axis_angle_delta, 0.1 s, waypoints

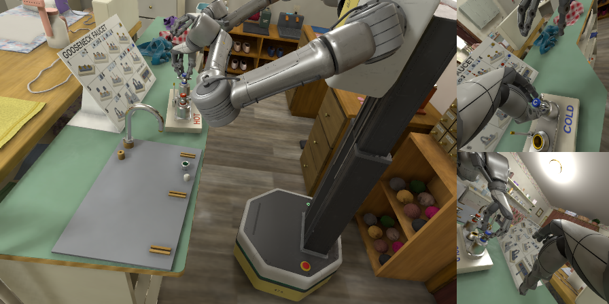R 698 -210 1031, 27 55 -79, 35 70 62, 104, tips 9 -10 133, 25 112 135, 6 113 135, -11 113 131. L 630 -29 973, 0 0 -100, -90 45 0, 24, tips 15 -31 135, 26 -72 136, 6 -70 135, -11 -43 67. Base. Camera 266 935 1479, 11 -75 -66, -96 -25 12

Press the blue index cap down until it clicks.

right position: 0.0 0.0 0.0; thumb: 0.0 0.0 0.0; index: 0.0 0.0 0.0; middle: 0.0 0.0 0.0; ring: 0.0 0.0 0.0
left position: 0.0 0.0 0.0; rotation: -0.87 -0.44 0.21 0.2; gripper: 2.4; thumb: 0.0 0.0 0.0; index: 0.0 0.1 0.0; middle: 0.0 0.0 0.0; ring: 0.0 0.0 0.3
base: 0.0 0.0 0.0
